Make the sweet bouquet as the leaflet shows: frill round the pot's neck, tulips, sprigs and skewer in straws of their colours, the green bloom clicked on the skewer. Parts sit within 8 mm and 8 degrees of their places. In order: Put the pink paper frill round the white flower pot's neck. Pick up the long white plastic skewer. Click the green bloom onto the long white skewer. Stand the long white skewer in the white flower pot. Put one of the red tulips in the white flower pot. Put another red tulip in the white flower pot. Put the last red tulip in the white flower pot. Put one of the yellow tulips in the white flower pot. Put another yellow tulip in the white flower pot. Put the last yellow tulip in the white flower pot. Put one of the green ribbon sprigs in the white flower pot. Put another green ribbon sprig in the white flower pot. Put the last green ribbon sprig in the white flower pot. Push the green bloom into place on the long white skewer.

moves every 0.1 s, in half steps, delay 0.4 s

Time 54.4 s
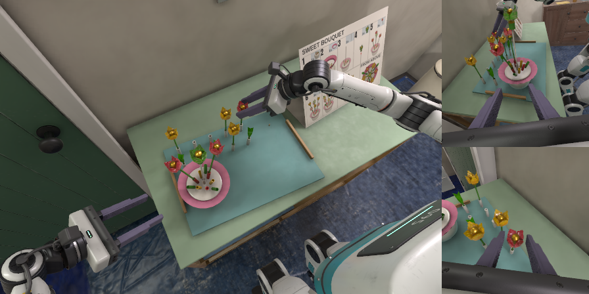C562 R513656368435574519530501595049e628626341 L453651284561556556567500426060e460601190

hold
hold
hold
R500496500500500500492
R500476500
R500452500
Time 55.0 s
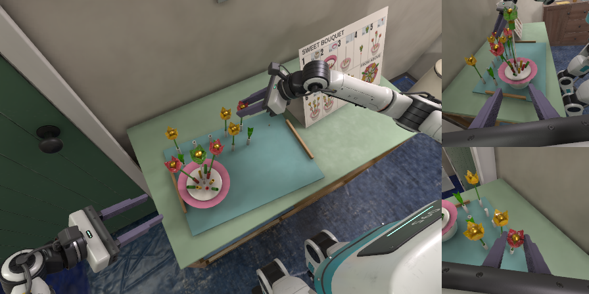C562 R513656368435574519530501595037e628627341 L453651284561556556567500426060e460601190

R500428500
R499410498
R498402490502496499500
R496404478504492500500
R492412458504488500500
R491420439506482500500
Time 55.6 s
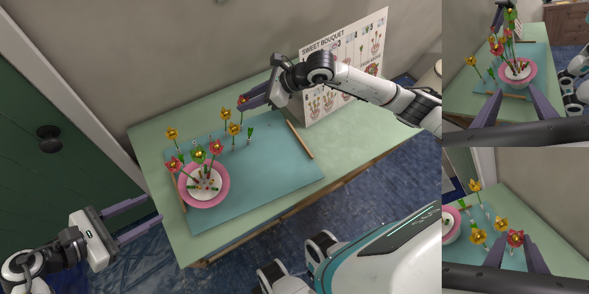C562 R513646368435574520530501595037e626622343 L453651284561556556567500426060e460601190

R487434425509478501500
R485446415511474500500e475482497
R484458407511472500500
R485468403511470500500
R483478399512470502500
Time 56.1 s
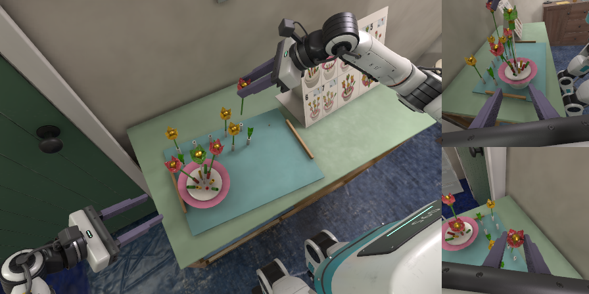C562 R512623361434573517523498597037e621609346 L453651284561556556567500426060e460601190

R484488396512470502500
R485500398512468502500
R485512398511468500500
R486524400511470500500
R485530403512470502500
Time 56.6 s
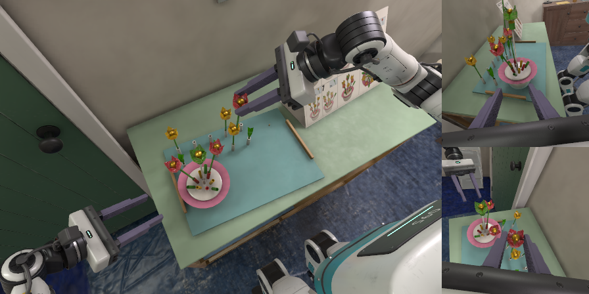C562 R507610333430571506494486599037e614605345 L453651284561556556567500426060e460601190

R482538408512472502500
R477546416509476501500
R465548439506484500500
R453544463504490500500
R452536483
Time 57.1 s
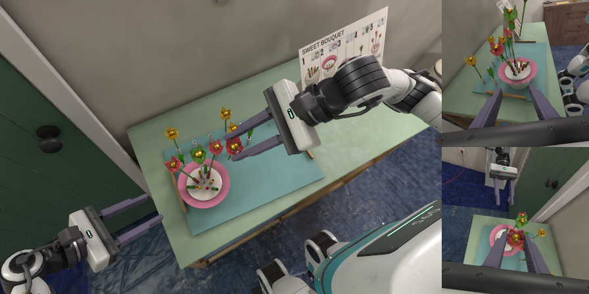C562 R504613307429571495469475592037e606606341 L453651284561556556567500426060e460601190

R463526493
R480512499
R494502500
hold
hold
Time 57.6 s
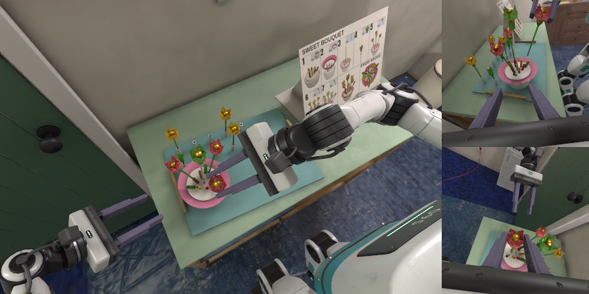C562 R493626290431571488454469583037e597610335 L453651284561556556567500426060e460601190

R499512503
R498524505
R497526508
R498522505e505520496
R498522505
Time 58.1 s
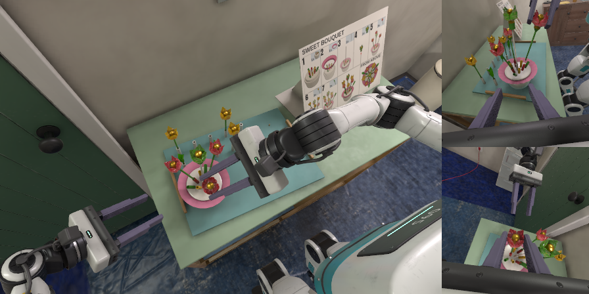C562 R490628290430571488455469583037e596610334 L453651284561556556567500426060e460601190

R497524508
R497528510
R497526508
R498516505
hold
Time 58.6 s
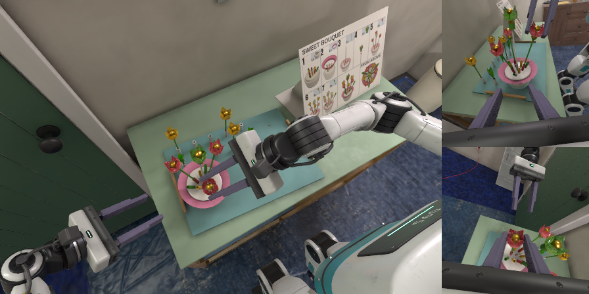C562 R489635292430571488455469583037e597615333 L453651284561556556567500426060e460600190

hold
R500500500500500500510
hold
hold
hold
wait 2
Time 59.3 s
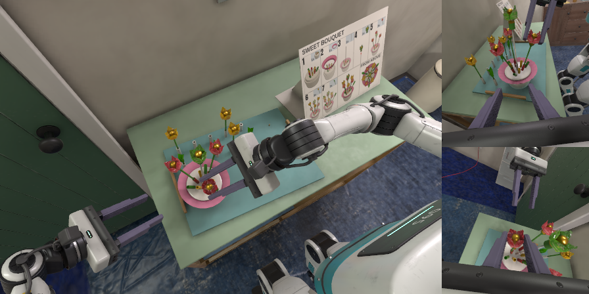C562 R489639293430571488455469583037e598617333 L453651284561556556567500426060e460601190

R502496499
R516482502
R534470510500502500503
R553472524496510501500
R564484537491520504500
R561504549488526503500
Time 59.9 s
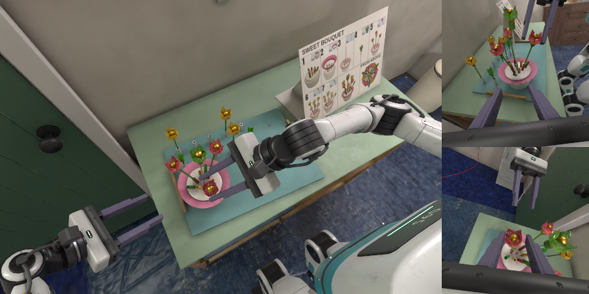C562 R489638293430571488454469583047e598617333 L453651284561556556567500426060e460601190

R551518557486532503500
R541526563484534504500
R535526566486534503500
R528526569486534503500
R523526573486534503500
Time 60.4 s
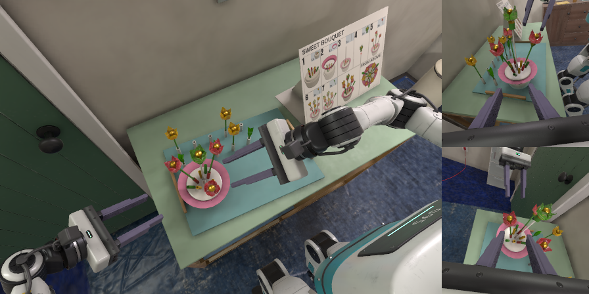C562 R504634303427568495470474592050e611619339 L453651284561556556567500426060e460601190

R518526577486534503500
R512526579486534503500
R507526581486534503500
R502524579489532504500
R498520565491526504500
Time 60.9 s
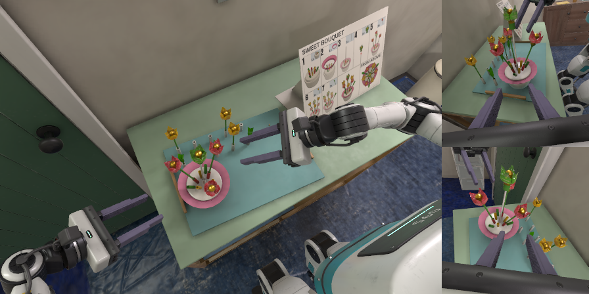C562 R513641322425566511503487599050e626628340 L453651284561556556567500426060e460601190

R497514546494518502500
R499506524498508501500
hold
R500500500500502500500
hold
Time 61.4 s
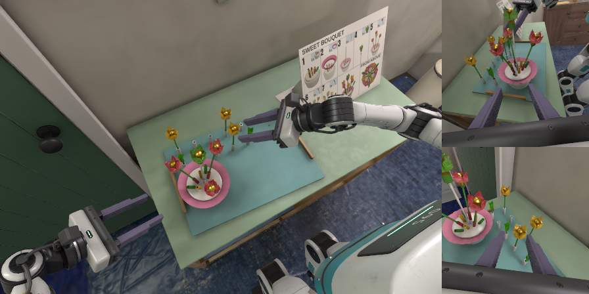C562 R513648342428565524531499595050e631632338 L453651284561556556567500426060e460600190

hold
R489510504
R478518509497498499500
R473524509
R473524509
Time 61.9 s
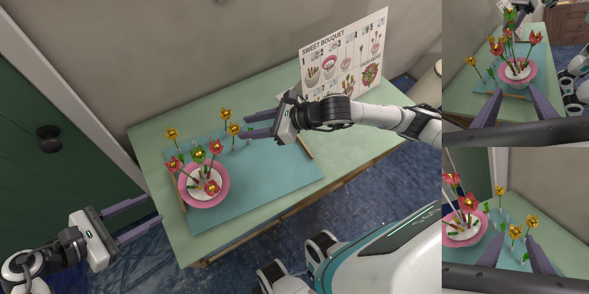C562 R513648344429565525533500594050e630633338 L453651284561556556567500426060e460600190

R475522508
R481518507
R489512504
hold
hold
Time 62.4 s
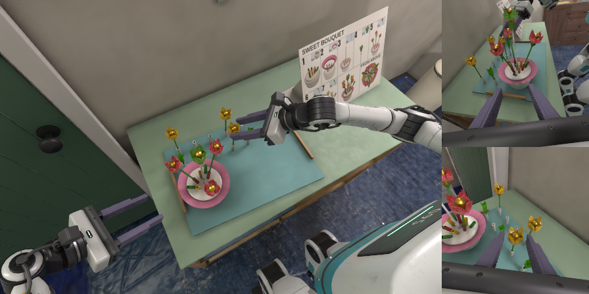C562 R507654346429566524532501595050e627634336 L453651284561556556567500426060e460600190

R502498499500500500480
hold
R500500500
hold
hold
hold
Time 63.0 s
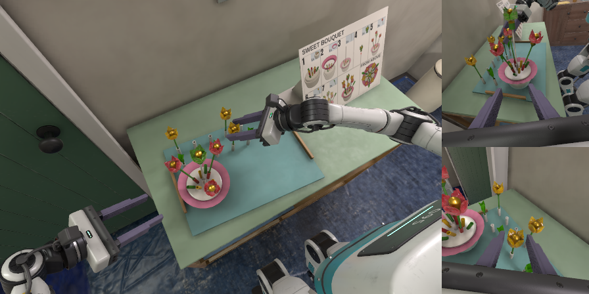C562 R505656347429566524533501595050e625634336 L453651284561556556567500426060e460600190

R500496500500500500492
R500478500
R500454500
R498426501
R496406500
R483404490496492500500
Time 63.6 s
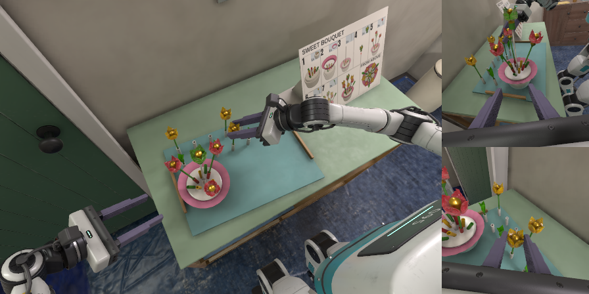C562 R505655347429566524533501595037e625634336 L453651284561556556567500426060e460601190

R468412478491484499500
R456432470488476498500
R446454461487470499500
R441470459485468500500
R441480459483468500500
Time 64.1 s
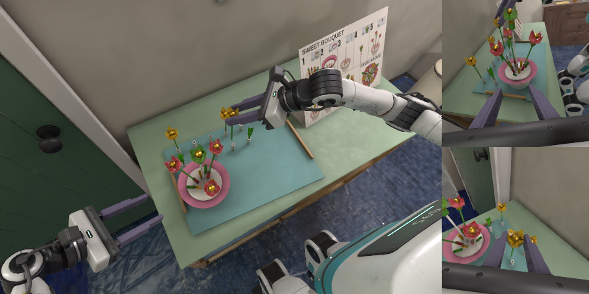C562 R503633345428567519529503596037e619624340 L453651284561556556567500426060e460601190

R443490460483470500500
R444500462485470500500
R444508462484470498500
R446516463487472499500
R463522472491480499500
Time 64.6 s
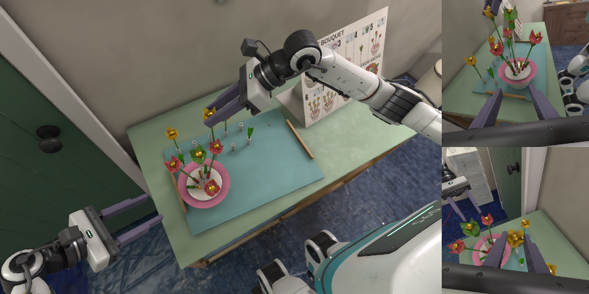C562 R487622334428568488500517598037e603613338 L453651284561556556567500426060e460600190

R480524482496488500500
R493516492
R499506498498500501500
hold
R500500500500500500500
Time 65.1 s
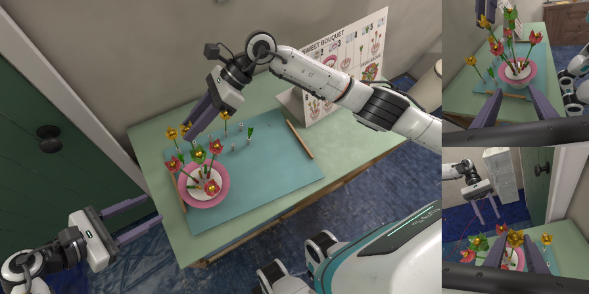C562 R474626325436566462476530592037e586604328 L453651284561556556567500426060e460600190

R500502500
R501510497
R504522494
R504524494499500498500
R504520494
R503522492
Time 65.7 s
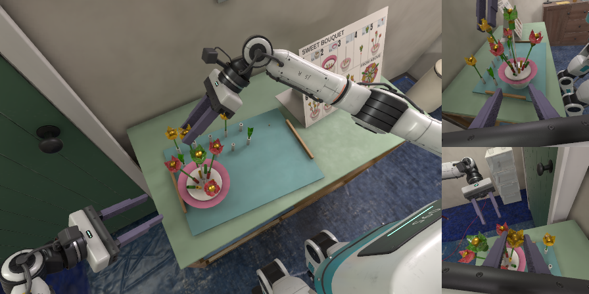C562 R474628324436566461475530592037e585604326 L453651284561556556567500426060e460600190

R504524494
R503526492
R503526492
R502516495
hold
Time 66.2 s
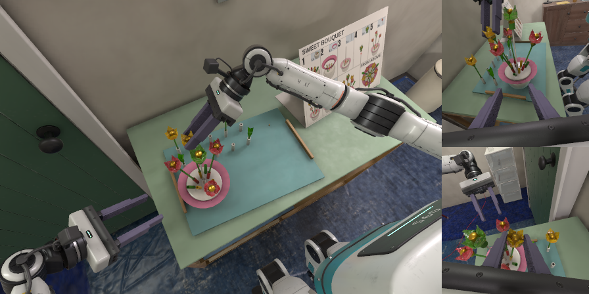C562 R475633322436566461475531592037e587609327 L453651284561556556567500426060e460601190

hold
hold
R500500500500500500510
hold
hold
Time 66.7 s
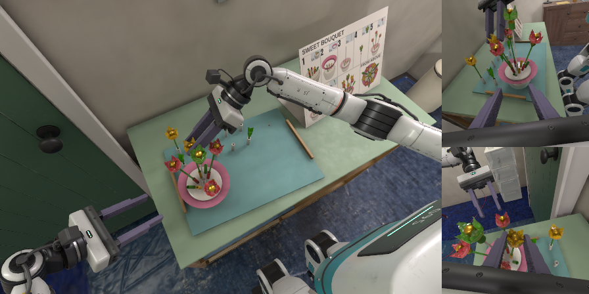C562 R475639321436566461475531592037e588613327 L453651284561556556567500426060e460601190

hold
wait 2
R509492505 L503500497500496500500
R523476514e515504511 L509500490500490500500
R532470532502506499503 L517500484500484500500
R530478555506516493500 L522498478500478500500
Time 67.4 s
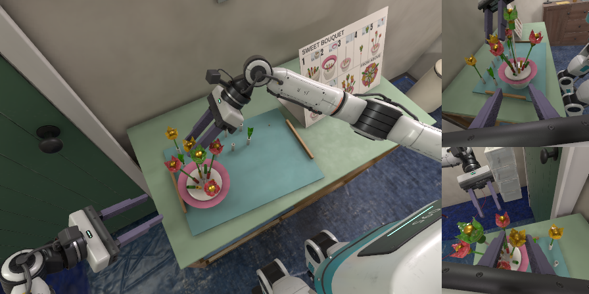C562 R475639321436566461475531592047e588613327 L453651284561556556567500426060e460601190

R524494566509524490500 L522500478500478500500
R516510567511528489500 L517500483500482500500
R513522564510532487500 L510500487500490500500
R518524560512532487500
R524522555512532487500
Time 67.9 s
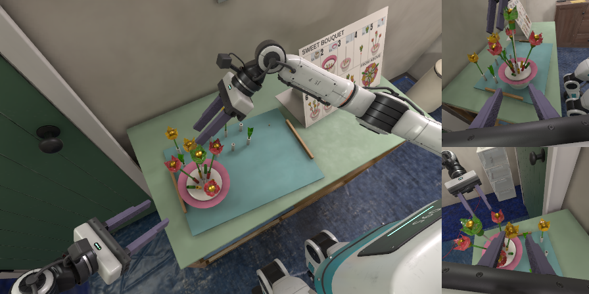C562 R482633330435569468484528595047e593612331 L457651280552556564577500436060e463590182

R528522549512532487500
R536524546512534487500
R542522539512534487500
R546522535512532487500
R551520531510530487500
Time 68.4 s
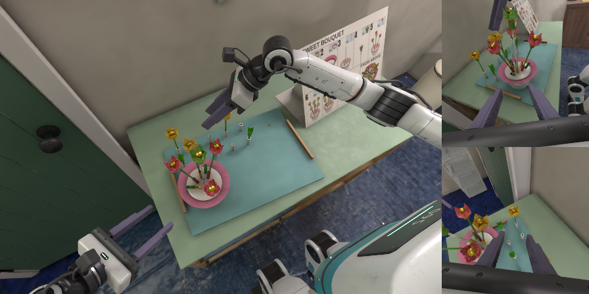C562 R487639347439579495516518597050e598611335 L459651278548556567581500442060e466581177

R549518526508528488500e517510506
R539514517507522491500
R523510508504512494500
R510504503
hold
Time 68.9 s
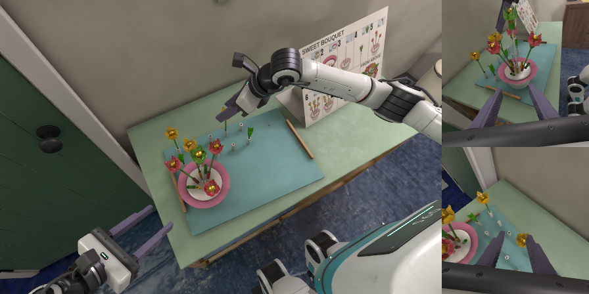C562 R500645357451585522547504588050e604611338 L459651278548556567581500441060e466582177

hold
R491512506499500498500
R485524510
R483530511
R485532510
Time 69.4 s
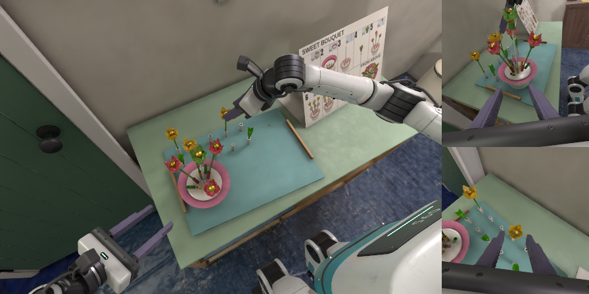C562 R504646359456586527554500584050e605613339 L459651278548556567581500441060e466582177

R487530510
R488524507
R493514505
hold
hold
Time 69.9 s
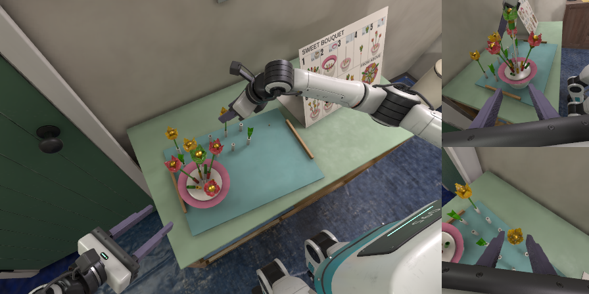C562 R501654361457586527554500584050e602614337 L459651278548556567581500441060e466582177

R500500500500500500480
hold
hold
hold
hold
hold
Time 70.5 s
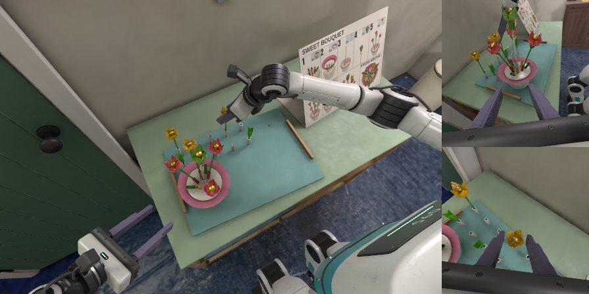C562 R499656362457586527554500584050e601615336 L459651278548556567581500441060e466582177

R500496500500500500493
R500478500500500500504
R500456500
R501430497
R504416490501498502500
R519432460500494506500
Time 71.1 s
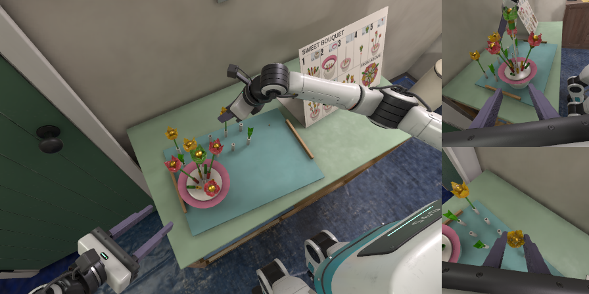C562 R499655362457586527554500584036e601614336 L459651278548556567581500441060e466582177

R533458433502488510500
R536472417503484514500e546534514
R527478407503484514500
R517480403503484514500
R507480400503482514500
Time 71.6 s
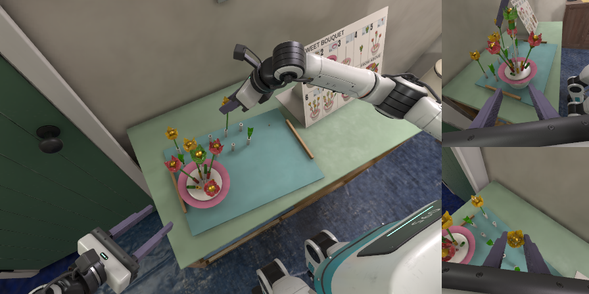C562 R502637356453584526551502586036e603608339 L459651278548556567581500441060e466582177

R497480402502482516500
R488480401502482516500
R478478403504482516500
R472480410503484514500
R476494434502490510500
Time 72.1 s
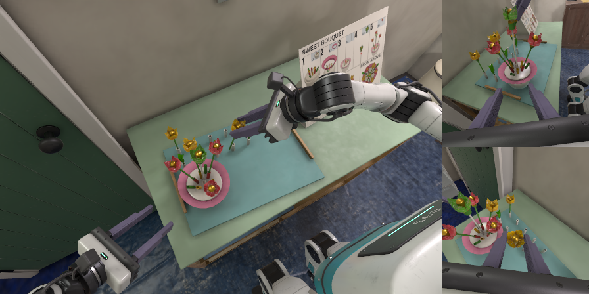C562 R507631330437575521536504593036e611615341 L459651278548556567581500441060e466582177

R483506462502494506500
R491504482
R498502494498498501500
R500500500
hold
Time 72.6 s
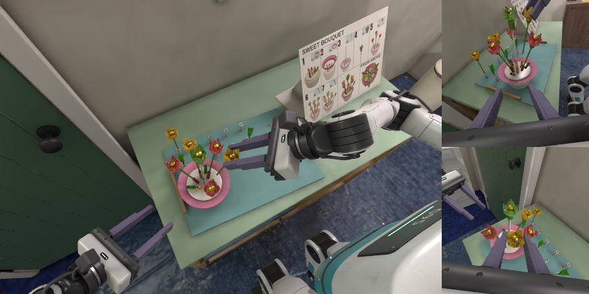C562 R502627308426566515523504597036e605618337 L459651278548556567581500441060e466582177

R498502501
R496512501502500499500
R494524500504500499500
R494524500
R494522500
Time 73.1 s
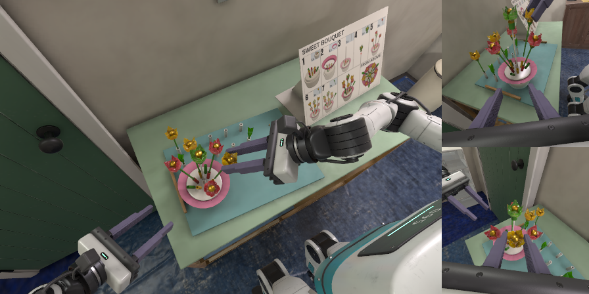C562 R501627306426566513522505597036e605619336 L459651278548556567581500441060e466582177

R494522500
R492524501
R492528501
R492526501
R494516502
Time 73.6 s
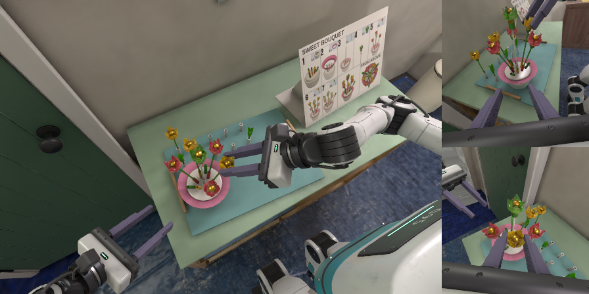C562 R499633306426566515522503597036e605621335 L459651278548556567581500441060e466582177

hold
hold
R500502500500500500510
hold
hold
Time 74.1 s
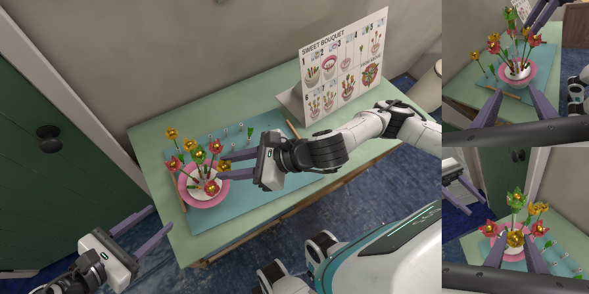C562 R497639307426566514522503598036e605624334 L459651278548556567581500441060e466582177

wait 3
R502496499 L497500503500498500490
R514486497 L482500520496496501500
R530478494 L467498541491492504500
R552482494502498499500 L454496564483488507500
R569498494502496499513 L447494582478484509500
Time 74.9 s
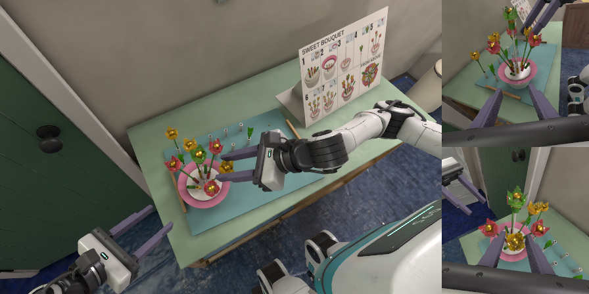C562 R497639307426566514522503598046e606624334 L459651278548556567581500441060e466582177

R569528496502494499500 L449492594476480510500
R559550498504492499500 L458492599475478512500
R545548499504492499500 L476492602475478512500e479548610
R532534498 L495492605473478513500
R517516500500498500500 L515490602473478513500
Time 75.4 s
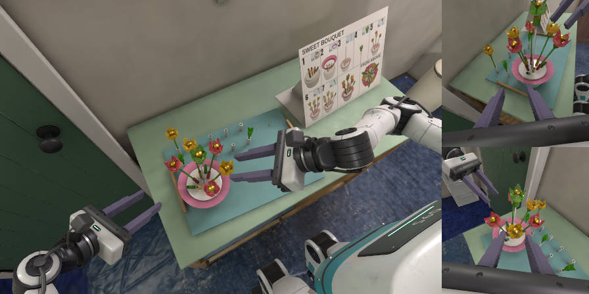C562 R508636305426566514520502598046e612624337 L449650291540566564586497449050e461595185

L530490596475478512500
L544490588477480513500
L554490580479482513500
L548492560484486509500
L535494540489490504500
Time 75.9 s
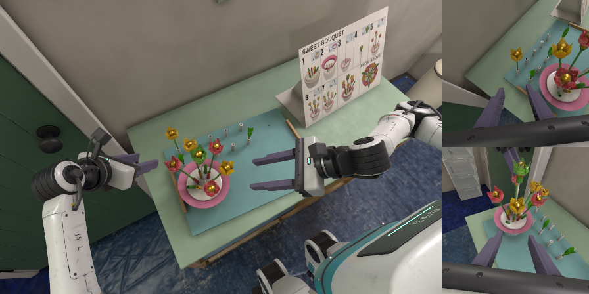C562 R519645305425565512515500599059e625630338 L445648319521584551595496468050e457608216

L519498520494494502500
L507500506
hold
hold
L500514506
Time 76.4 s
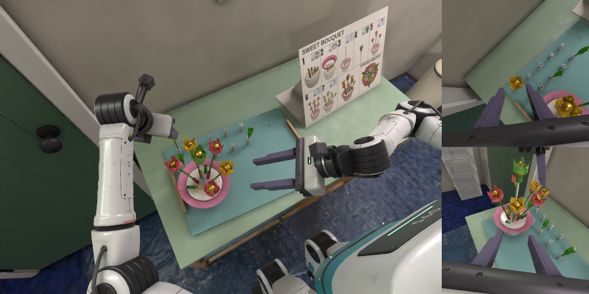C562 R519645305425566511515500599059e626630339 L456646338507593537599500483050e461605242

L499526513497500499500
L500534515
L501534514
L503532512
L502526510
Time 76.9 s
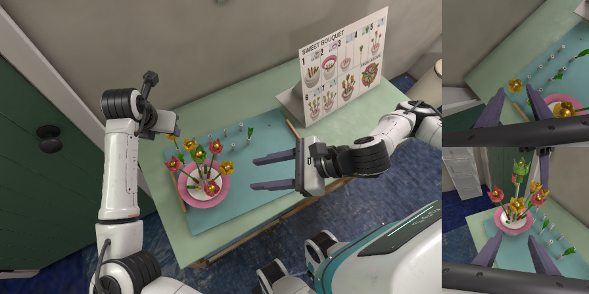C562 R519645305425566511515500599059e626630339 L457647340506593537599500484050e462605243

L500516506
hold
L500500500
L500500500500500500480
hold
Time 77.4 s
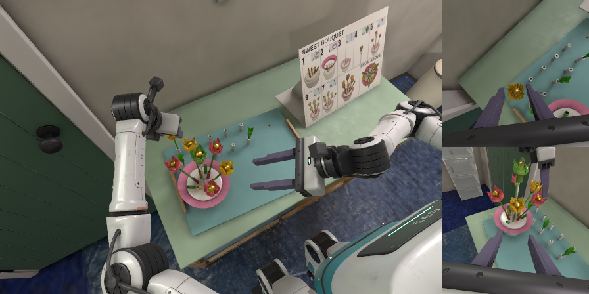C562 R519645305425566511515500599059e626630339 L458656343506593535599499484050e464608247

hold
hold
L500496500
L500476500
L499448498500500500493
L498418494502498499504
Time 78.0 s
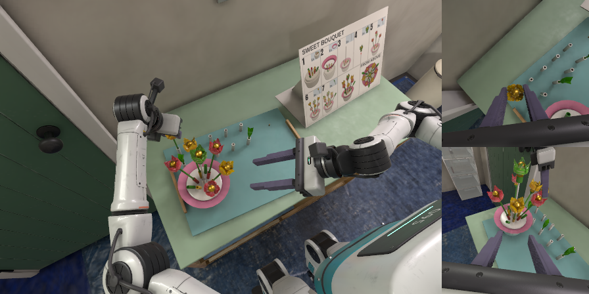C562 R519645305425566511515500599059e626630339 L458656344506593535599499484037e464609247

L495412483501496497500
L485432452504486494500
L477456421507474491500
L479470405507470486500
L485472405507468486500
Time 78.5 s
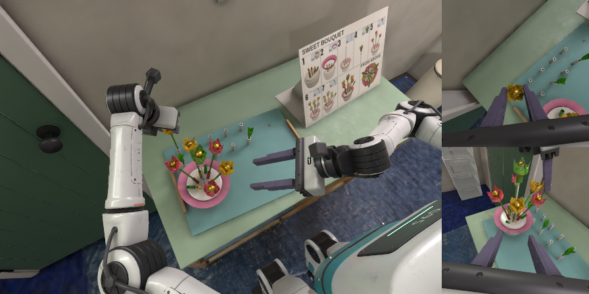C562 R519645305425566511515500599059e626630339 L457646343506593536599499485036e463604247

L492472406507468486500
L501472407507468486500
L511472409507466486500
L521472414507466486500
L532472418509468486500
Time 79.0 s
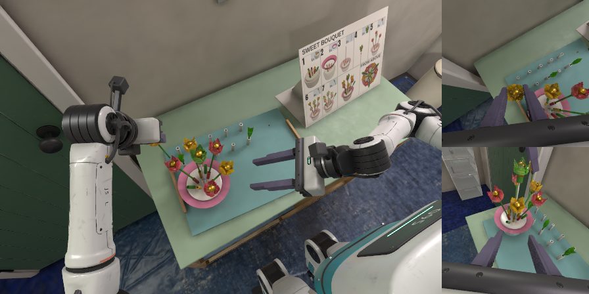C562 R519645305425566511515500599059e626630339 L453632323504590544599491508036e456602225

L543476425509470486500
L558496451506476489500
L568518481503486492500
L558528500500494496500
L542524509
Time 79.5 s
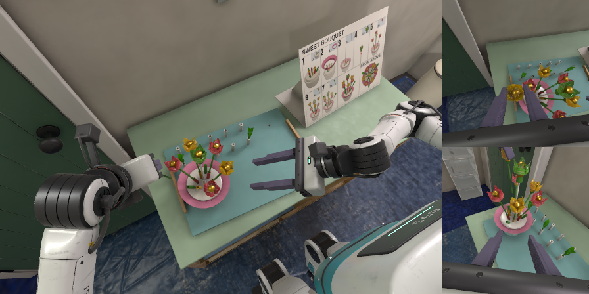C562 R519645305425566511515500599059e626630339 L456624298499585552590478537036e459595193

L523514508
L508504503
hold
hold
L501512504
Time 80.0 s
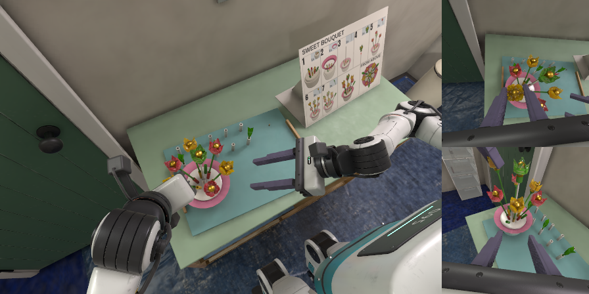C562 R519645305425566511515500599059e626630339 L471627292497584555583472548036e462590184

L505522507498500501500
L505524507
L504522505
L504522505
L505522507
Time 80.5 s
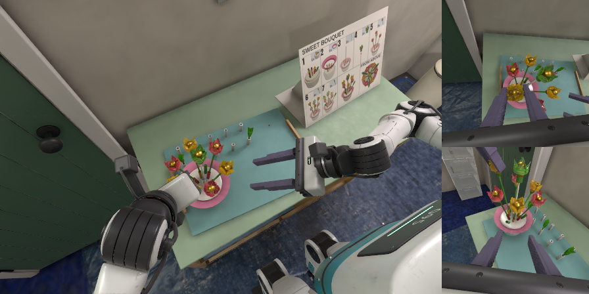C562 R519645305425566511515500599059e626630339 L473629293497584555583472548036e462591185

L507526506
L505526507
L504516505
hold
hold
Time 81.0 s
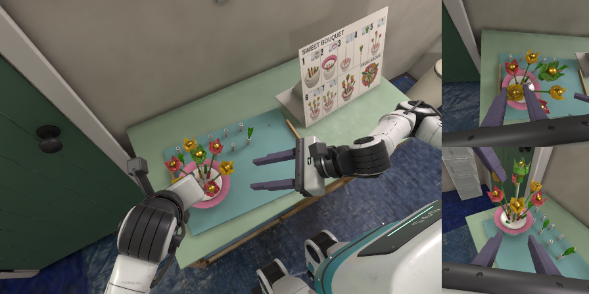C562 R519645305425566511515500599059e626630339 L474635295497584554583473548036e461592186

L500500500
L500500500500500500511
hold
hold
hold
L499496498
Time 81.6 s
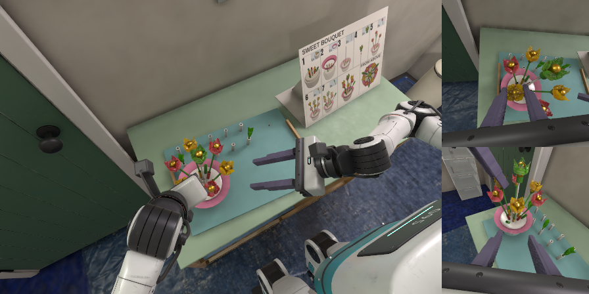C562 R519645305425566511515500599059e626630339 L475639296497584554583473548036e461593187

L495478493
L488460487500502500500
L474454483503508501500
L461460483507518501480
L453490491510526503500
